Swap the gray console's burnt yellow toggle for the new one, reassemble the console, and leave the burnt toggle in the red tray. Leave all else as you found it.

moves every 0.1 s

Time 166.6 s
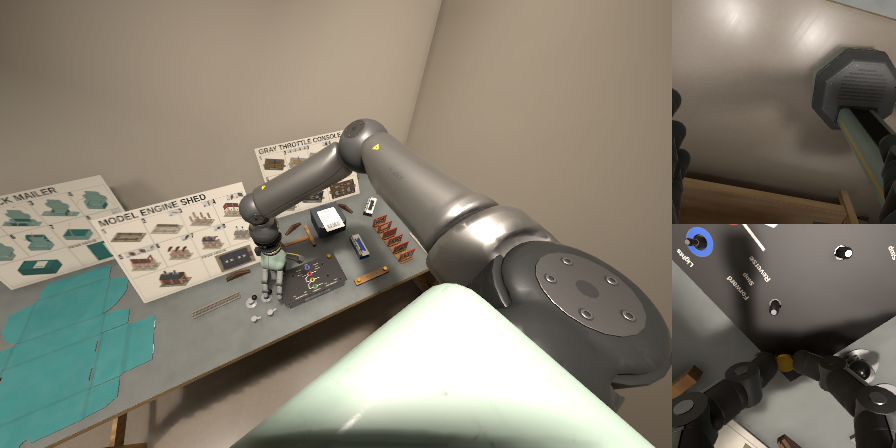C549 R453676341500600500484500401009t500487645i523585642m500513647r477586642e513562346 L363595213501600500582500558126t500576645i523426647m500426647r477426647e412488162 E466549

R502499501500448499500i500497501r500497502
R502499500500467499500
R502499501500488500500i500497502r500496502
Rt500507497i500496502r500499500
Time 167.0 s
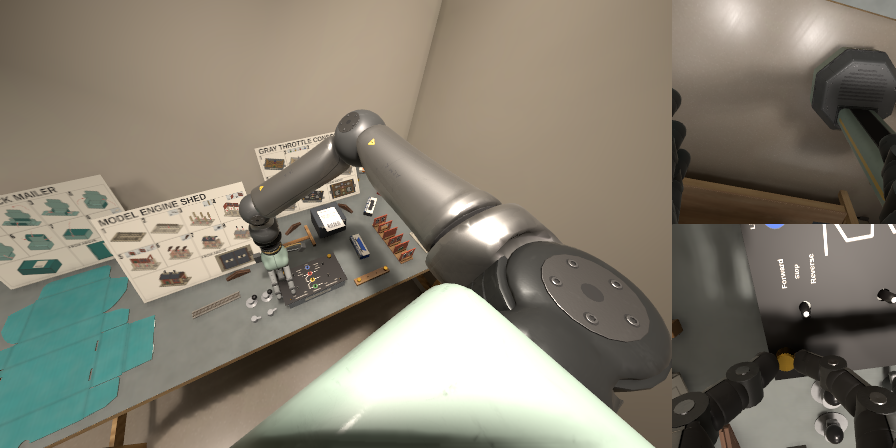C549 R453675341500600500534500406009t500487644i523582643m500514647r477582644e511558346 L363595213501600500582500558126t500576645i523426647m500426647r477426647e412488162 E466549

hold
Rt500505498i500499500m500489495r500501500
Rt500502500i500502499m500496499
R502499501500504500500t500499500i500503499m500501500r500499501
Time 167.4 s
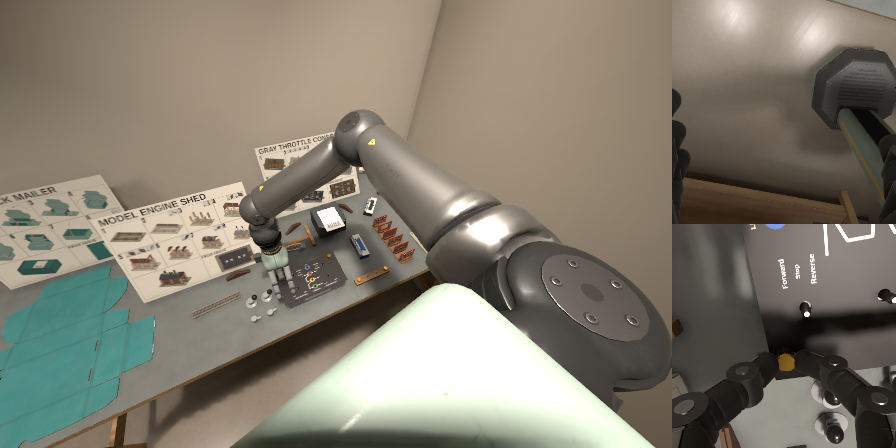C549 R453675341500600500534500406010t500487645i523580644m500515647r477583644e511558346 L363595213501600500582500558126t500576645i523426647m500426647r477426647e412488162 E466549

R502499501500524500500
R502500500500546500500t500499500e505512501
R502500499501554501500t500498500m500500499
R501500499501555501500t500496500m500502499
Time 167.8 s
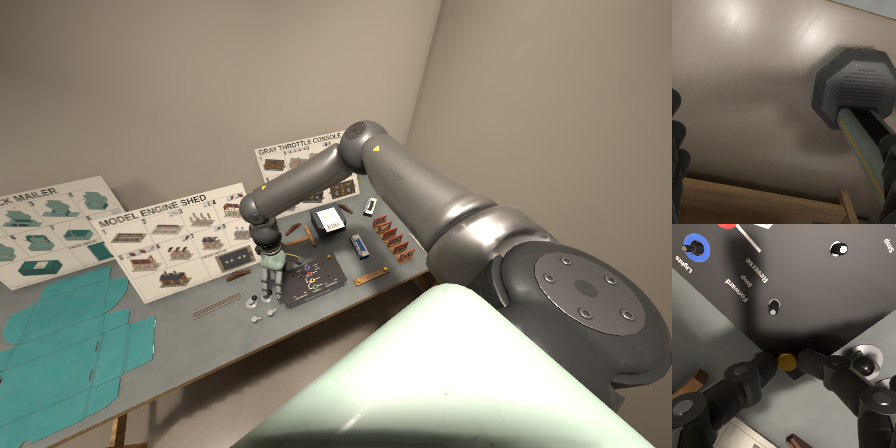C549 R453676342500600500478500402013t500486645i523582644m500516648r477582644e514563346 L363595213501600500582500558126t500576645i523426647m500426647r477426647e411488162 E466549

R501500499500556501500t500497500
R501499498500556501500e505514501
R502500498500556501500t500498500i500510494m500501500r500509494
R501499499501557501500i500511493m500499500r500510494
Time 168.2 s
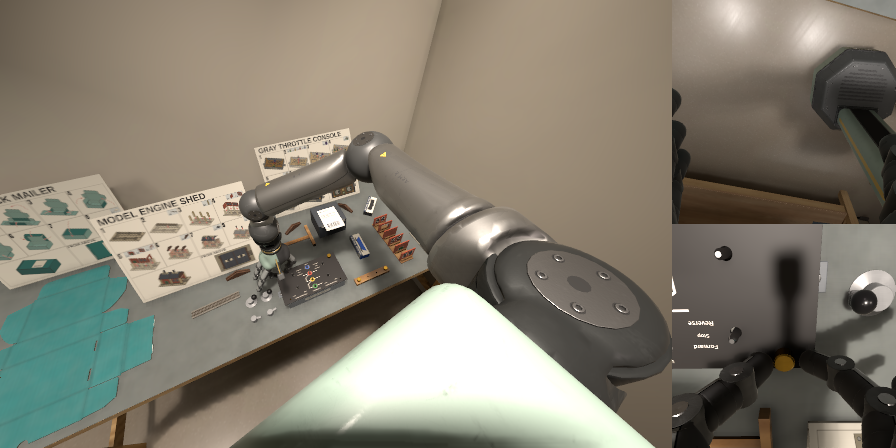C549 R453674341500600500407500462018t500483645i523586642m500518647r477585642e517568347 L363594213501600500582500558126t500576645i523426647m500426647r477426647e412488162 E466549

R501499499500557500500i500511493r500516489e502513498
R501500499500556500500i500510493r500514490
R501500499501555501500i500510492r500510492
R502500499501555501500t500501500i500509493m500498500r500506494e504512499
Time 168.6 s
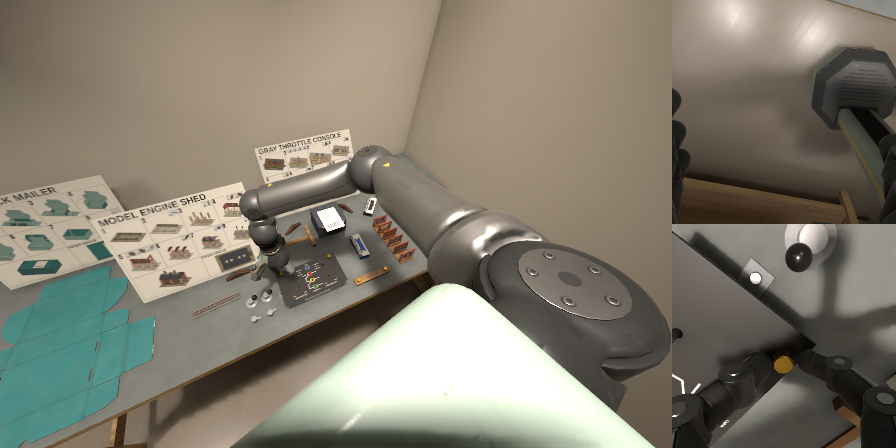C549 R453675341500600500407500536017t500482645i523597634m500517647r477599632e519576347 L363595213501600500582500558126t500576645i523426647m500426647r477426647e412488162 E466549

R501499500501556501500t500504500m500495500
R501499500500552501500m500495500
R502500499500533500500t500504500m500495500
R501500499500508500500t500501500m500498499
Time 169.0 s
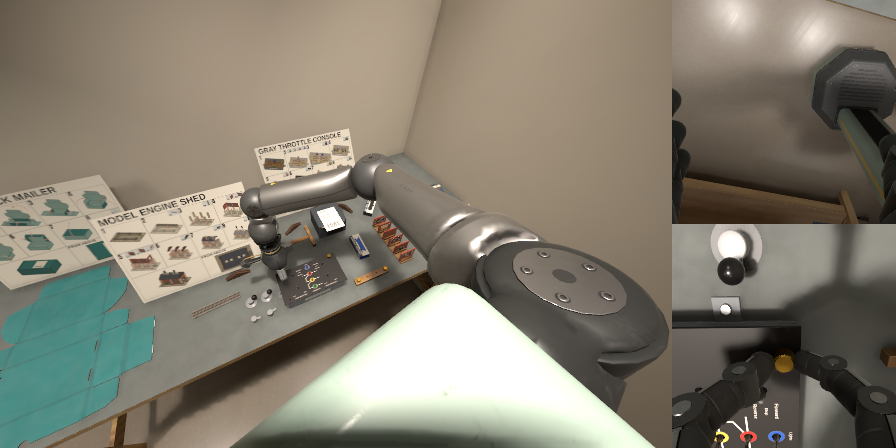C549 R453675342501600500452500588011t500485645i523603629m500514647r477598633e520580346 L363594213501600500582500558126t500576645i523426647m500426647r477426647e412488162 E466549

R501499499500478500500t500504498i500498501m500492496r500503497
R501499500500454500500t500508496i500494505m500485493r500501500e496487502
R501499500500445500500t500511495i500494505m500481491r500497502
R501499500499444499500i500494505m500483493r500495504
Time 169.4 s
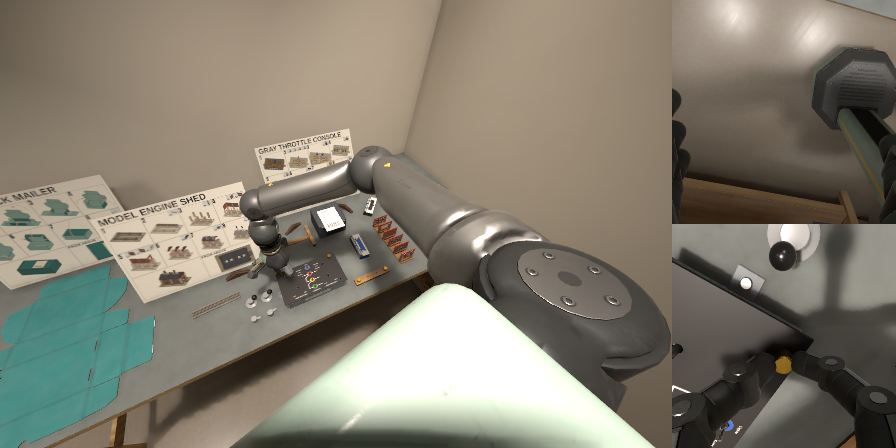C549 R453675341500600500413500550009t500485644i523598633m500512646r477597634e519576347 L363595213501600500582500558126t500576645i523426647m500426647r477426647e412488162 E466549

R501499500499443499500i500494505r500494505
R501499500500444500500i500493505r500493505e495484501
R502498500500445500500i500493504
R502498501499444499500i500493504
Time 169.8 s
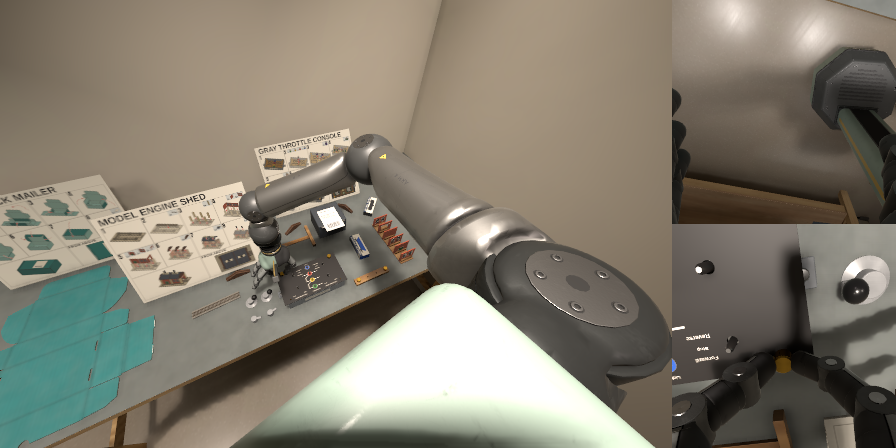C549 R453675341500600500410500457009t500486644i523589639m500512646r477589640e517570347 L363595213501600500582500558126t500576645i523426647m500426647r477426647e412488162 E466549

R501499501499443499500i500493504r500496502
R501499501500444500500i500493504r500496502
R501498501500444500500i500493504r500496502e491483498
R501498501500443499500i500493503r500495502
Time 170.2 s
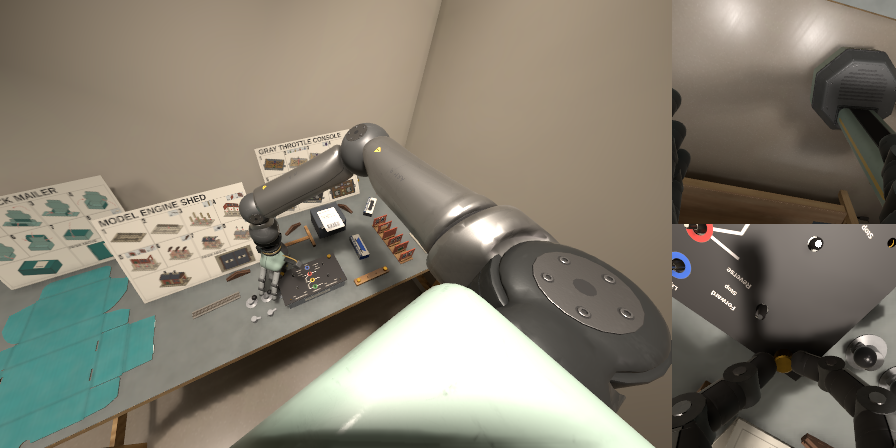C549 R453676341500600500464500407009t500486644i523583643m500512646r477585642e514564347 L363595213501600500582500558126t500576645i523426647m500426647r477426647e412488162 E466549

R501499502500444499500
R501499502500447500500t500507497i500498501m500487494
R502499501500468500500t500502499i500502499m500495498r500502499
R502499501500492500500t500499500i500503499m500499500r500503499
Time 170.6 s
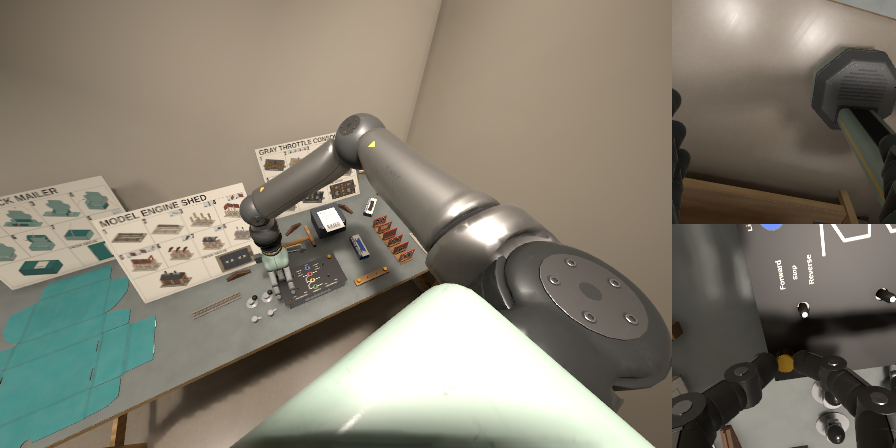C549 R453676341500600500533500406009t500487644i523579644m500514647r477582643e512559346 L363596213501600500582499558126t500576645i523426647m500426647r477426647e411488162 E466549

R501499501500522500500t500498500m500500499r500503499
R501500500500546501500m500500499e504512502
R502500499501555501500t500498500
R502499499501556501500t500498500m500500499
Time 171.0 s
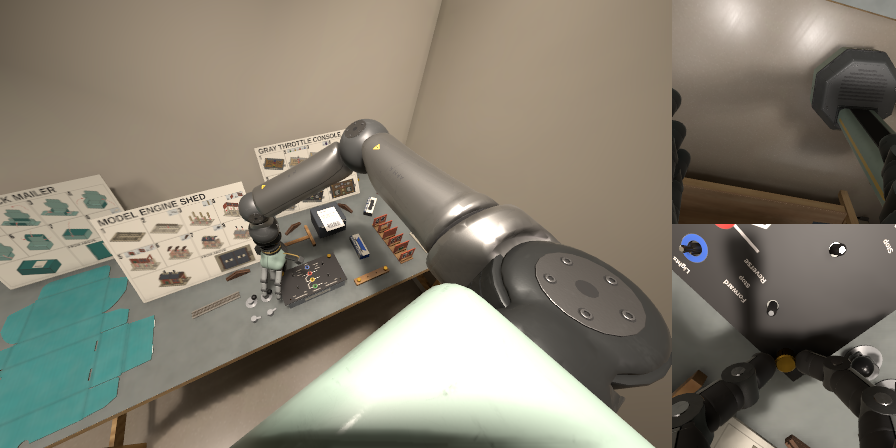C549 R453675341500600500468500405013t500485644i523581643m500515646r477585642e514562346 L363594213501600500582500558126t500576645i523426647m500426647r477426647e412488162 E466549

R501499499500556501500
R501500499500557501500e504514500
R502500499500556500500i500506497m500501500r500505497
R501500499501555501500t500499501i500510494m500501501r500509494
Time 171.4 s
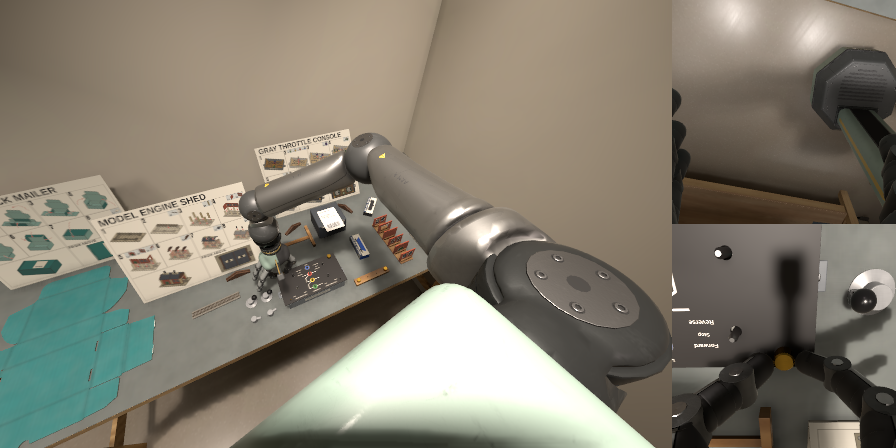C549 R453675341500600500407500463014t500484644i523584642m500516646r477586641e517569347 L363595213501600500582500558126t500576645i523426647m500426647r477426647e412488162 E466549

R501500498501556501500i500513492r500512492
R501499499500556501500i500517488m500500501r500515489e503512499
R502499500500557501500t500499500m500496500
R502499499500552500500t500499500m500494500
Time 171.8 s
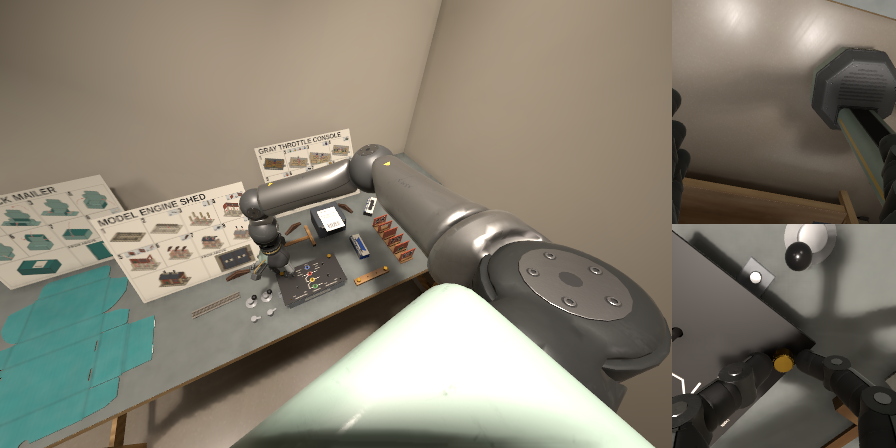C549 R453675342500600500411500545015t500482645i523601631m500515647r477602630e519575347 L363595213501600500582500558126t500576645i523426647m500426647r477426647e412488162 E466549

R501500499500532500500r500502498
R500500499501515500500t500501500m500498499
R501500499501525501500t500504499i500499500m500494497r500499501
R502499499500540501500t500508497i500496503m500488494r500497502e502507499
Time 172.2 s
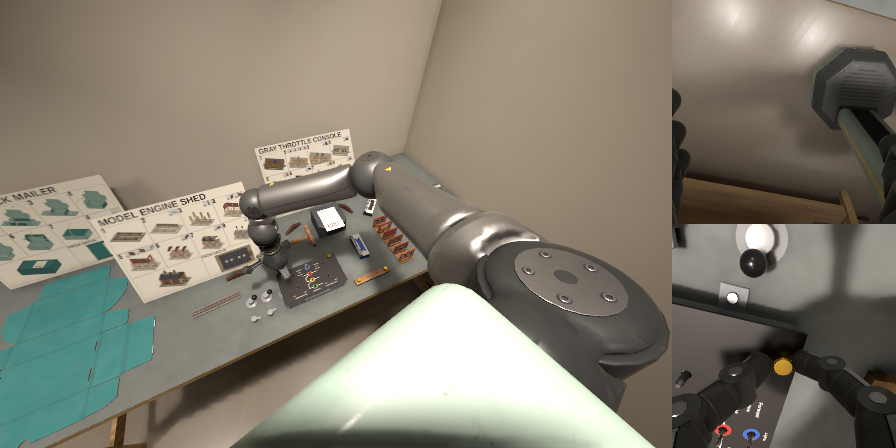C549 R452675341500600500431500572012t500483645i523602630m500513647r477601631e520579346 L363595213501600500582500558126t500576645i523426647m500426647r477426647e412488162 E466549

R502499500500530500500t500511496i500493506m500483492r500495504
R502500500500508500500i500493505r500493506
R503499499500478500500i500495504m500483493r500494505
R503499499500455500500t500509497i500496503r500493505
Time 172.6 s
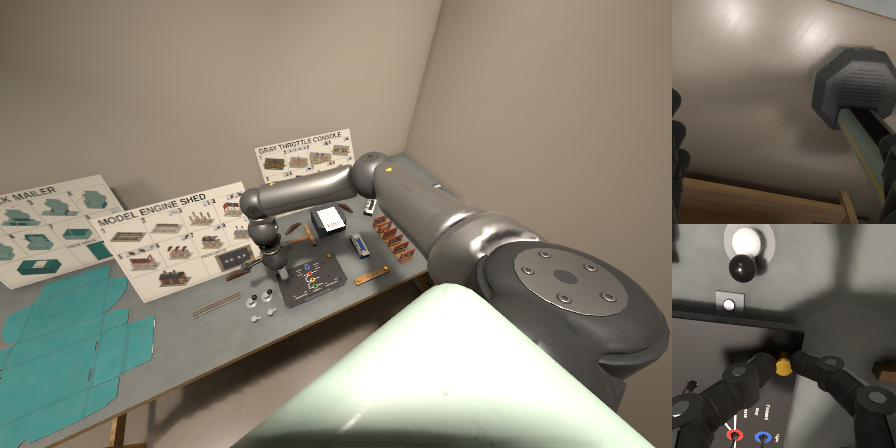C549 R452675341500600500433500575008t500486644i523592638m500512646r477594636e520579346 L363595213501600500582500558126t500576645i523426647m500426647r477426647e412488162 E466549

R503499500500445499500i500494504r500494504e493487501
R502499500500442499500i500497502
R502499501499443500500m500483492r500495503
R502499501499443500500i500499501r500495503e494486501
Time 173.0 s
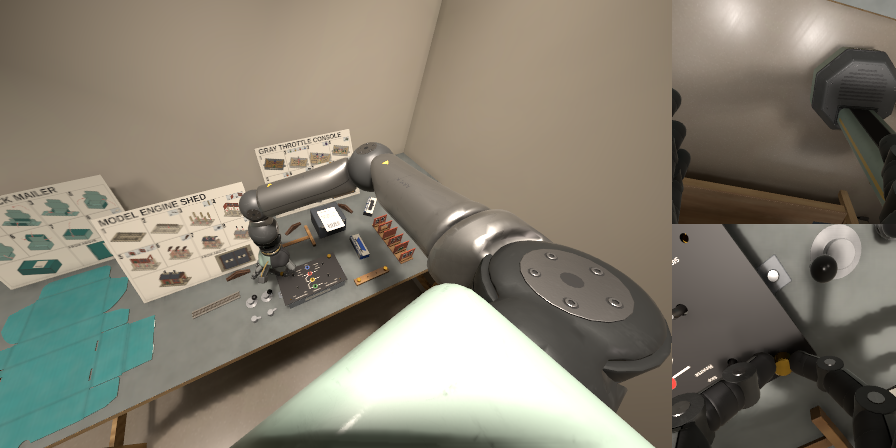C549 R453675341500600500400500510008t500485644i523589640m500511646r477589640e519574347 L363595213501600500582500558126t500576645i523426647m500426647r477426647e412488162 E466549

R502499502500443499500
R502499502500444499500r500496502
R501499502500443500500i500501500e494484500
R501499502500442500500
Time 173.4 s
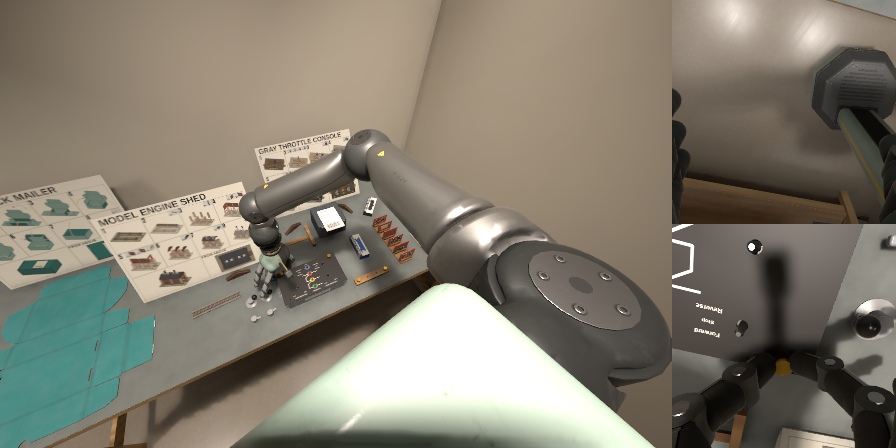C549 R453675341500600500427500431008t500485644i523588641m500511646r477583643e516567347 L363595213501600500582500558126t500576645i523426647m500426647r477426647e412488162 E466549

R500499503500442500500r500497501
R500499503500443499500
R500498502500443499500r500497501e489482496
R499498502500446500500r500497501
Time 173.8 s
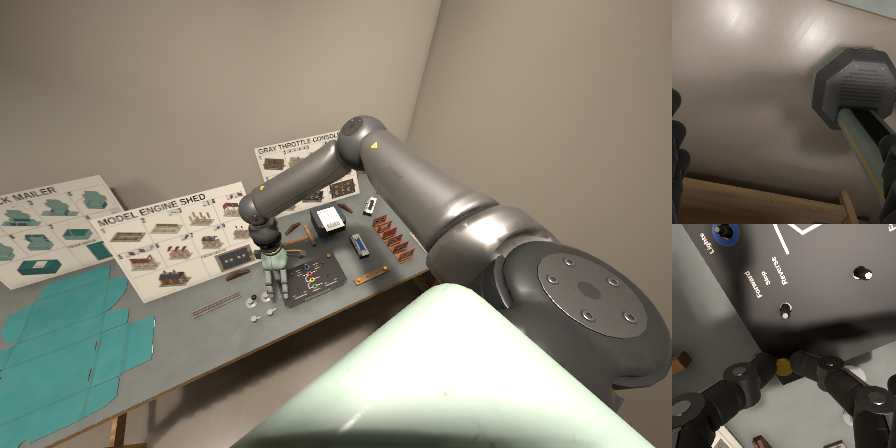C549 R453675341501600500515500401008t500486644i523588641m500511646r477580644e512561346 L363595213501600500582500558126t500576645i523426647m500426647r477426647e412488162 E466549

R499499502500467500500
R500499501500488500500
hold
R499499501500500501500
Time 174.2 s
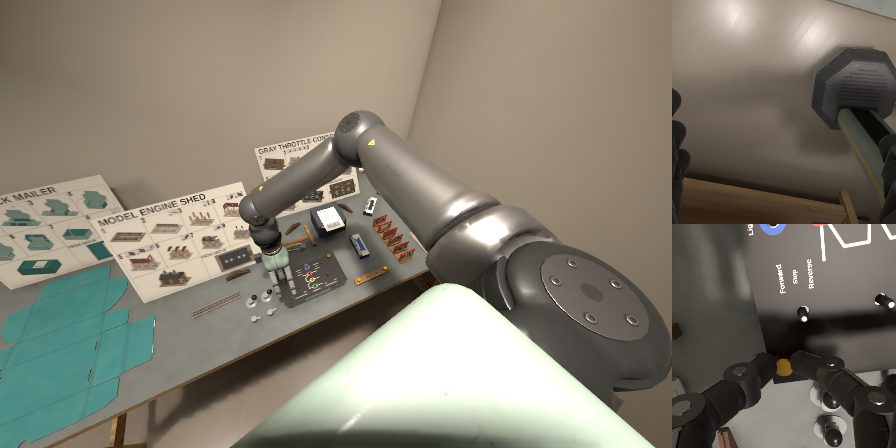C549 R453675341501600500534500406008t500486644i523588641m500511646r477578645e511558346 L363595213501600500582500558126t500576645i523426647m500426647r477426647e412488162 E466549

hold
R500499500
R501498500
R501494500
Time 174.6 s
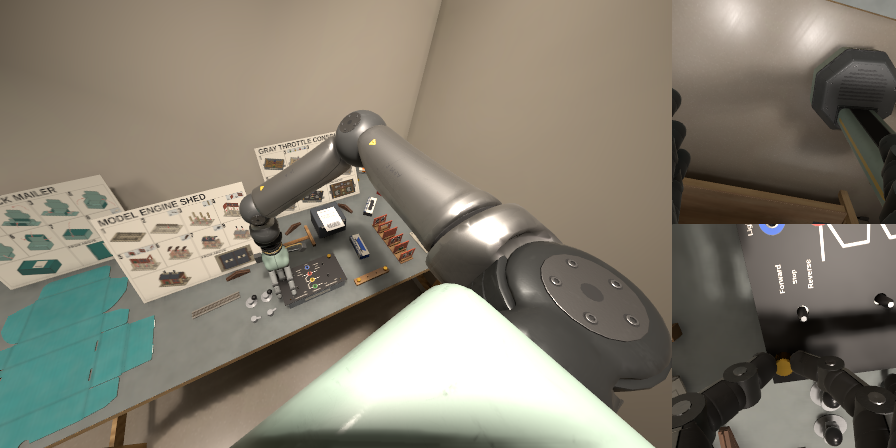C549 R453675341500600500534500406008t500486644i523588641m500511646r477578645e512558346 L363595213501600500582500558126t500576645i523426647m500426647r477426647e412488162 E466549

R503489500t500505498m500488495
R514482501t500504499m500490496
R528479500500499500500t500502499m500493497r500501500
R542486501i500502498r500502499
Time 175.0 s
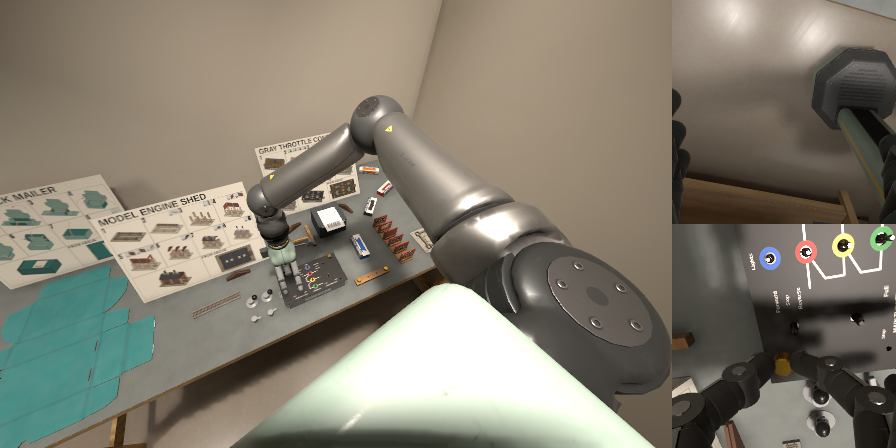C549 R461668341500600501535500406009t500485644i523588641m500511646r477579645e519553348 L364595213501600500582499558126t500576645i523426647m500426647r477426647e412488162 E466549

R551495501499498500500i500503498r500503499
R555499501499498500500e552504510
R555500501500498499500e555514507
R555500501500498499500
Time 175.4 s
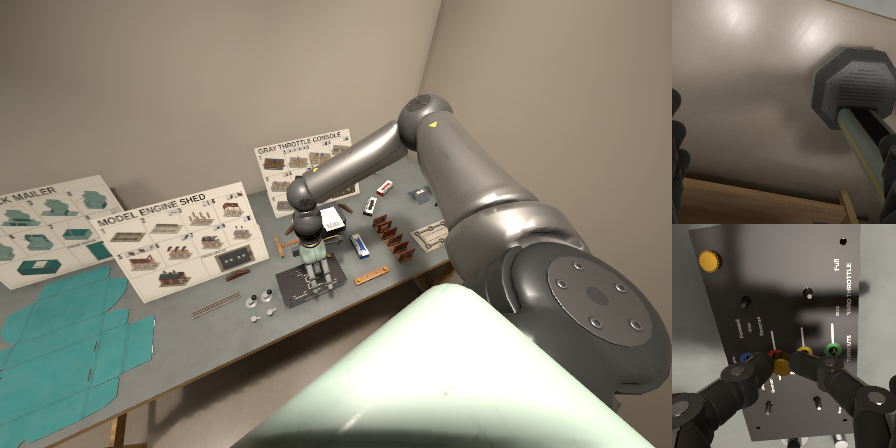C549 R481667342500600500537500407009t500484645i523589640m500511646r477581644e541554353 L363594213501600500582500558126t500576645i523426647m500426647r477426647e412488162 E466549

R554500501500498500500
R554499500499498500500t500505498m500494498r500501499e557508494 Le498499502
R554499500499498499500e558509490
R554500501e552504487
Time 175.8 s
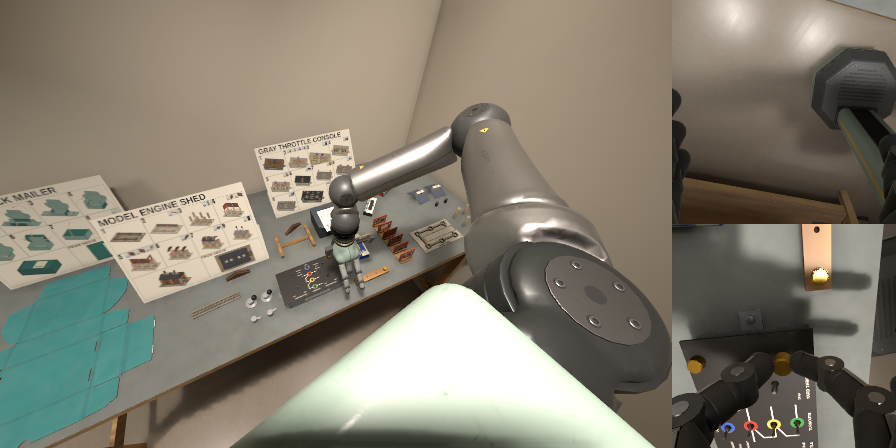C549 R507667343500600500540500408009t500484644i523590639m500511646r477582643e566557350 L363595213501600500582500558126t500576645i523426647m500426647r477426647e412488162 E466549

R553502501500498500500e552505483
R545510501e545512482 Le501502502
R537519500500499499500
R523524500
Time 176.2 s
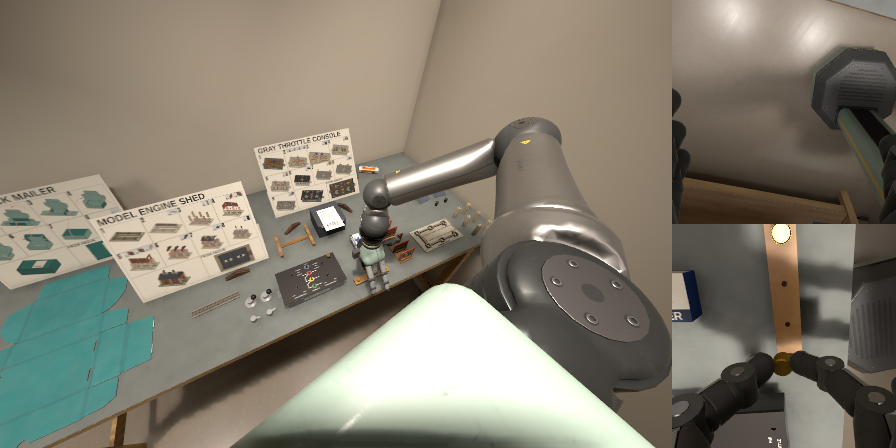C549 R524671344500600500542500409009t500484644i523590639m500511646r477582643e585560343 L363594213501600500582500558126t500576645i523426647m500426647r477426647e412487162 E466549

R509523500
R502514499
Ri500501499
hold
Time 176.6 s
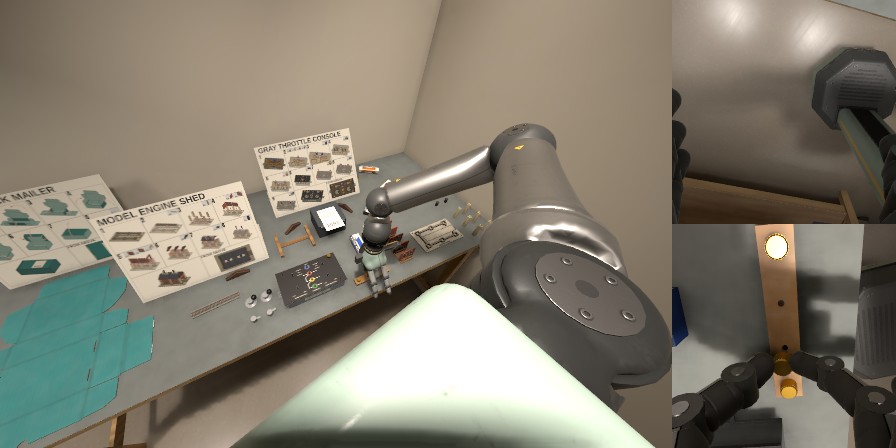C549 R527678344501600500542500409009t500484644i523589640m500511646r477582643e586562343 L363594213501600500582500558126t500576645i523426647m500426647r477426647e412487162 E466549

hold
hold
hold
hold
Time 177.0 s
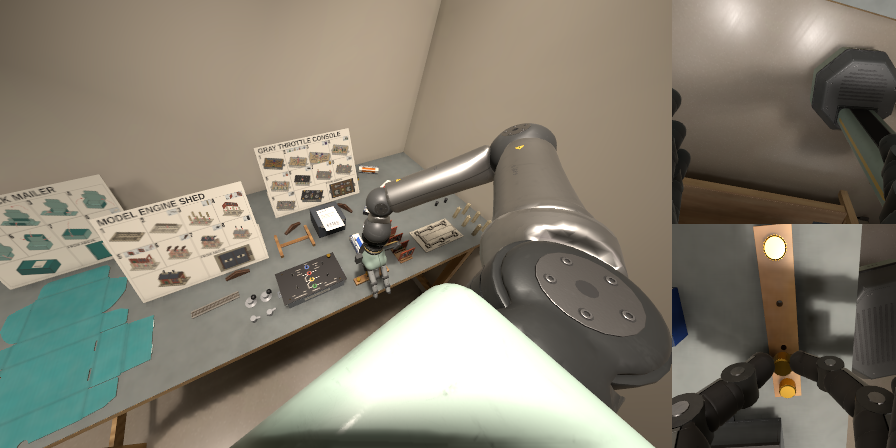C549 R526677344501600500542500409009t500484644i523587641m500511646r477582643e586562343 L363594213501600500582500558126t500576645i523426647m500426647r477426647e412487162 E466549

R499499500
hold
R500499499
hold
hold
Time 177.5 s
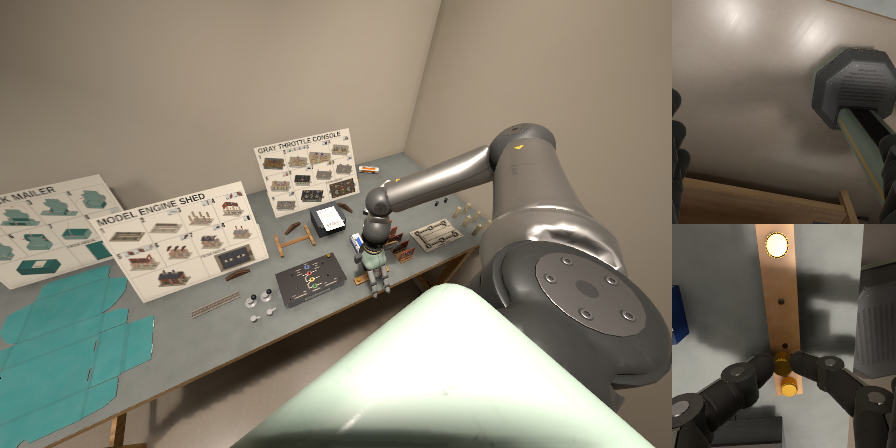C549 R526677344501600500542500409009t500484644i523587641m500511646r477582643e585562343 L363594213501600500582500558126t500576645i523426647m500426647r477426647e412487162 E466549

R502503498
R503506498
R502505498
R501504499
